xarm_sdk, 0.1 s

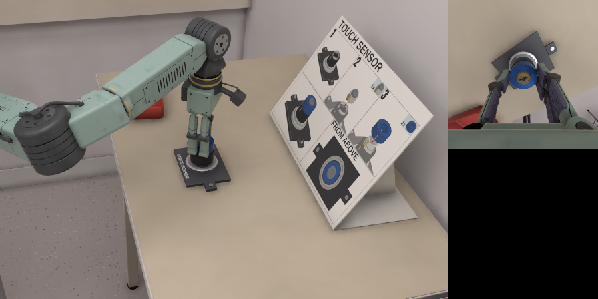R 719 22 73, 0 0 -100, -22 -98 0, 48. Base. Camera 784 -1052 874, -1 79 -61, 100 6 6
arm.set_servo_cartesian([719.3, 22.3, 73.3, 179.9, 0.2, -12.6])
arm.set_gripper_position(342)
base.move(0.0, 0.0, 0.0)

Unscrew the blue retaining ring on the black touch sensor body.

arm.set_servo_cartesian([719.4, 22.2, 73.3, 179.9, 0.2, 16.4])
arm.set_gripper_position(302)
base.move(0.1, 0.0, 0.0)
